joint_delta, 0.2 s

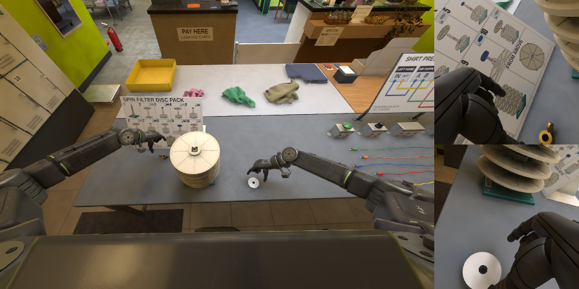R joints 34 52 -72 83 109 -45 -55, 391 -200 55, -31 15 -94, 44 90 0, 50, tips 12 -4 105, 12 82 105, 5 36 63, -8 34 55, -18 33 50. L joints 45 58 -70 85 77 -34 -13, 535 289 129, -1 0 -100, -82 57 1, 51, tips 13 4 104, 12 -83 105, 5 -37 62, -8 -34 55, -18 -33 50. Torso joints 903. Base. Head -1 56. Camera 125 -1 741, 56 -1 -83, -2 -100 0

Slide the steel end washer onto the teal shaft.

R478480500474501515475494t500504500i500495500m500500500r500500500l500500499 L500500500500500500500501m500500499r500500500l500500500 B500500500 E500500
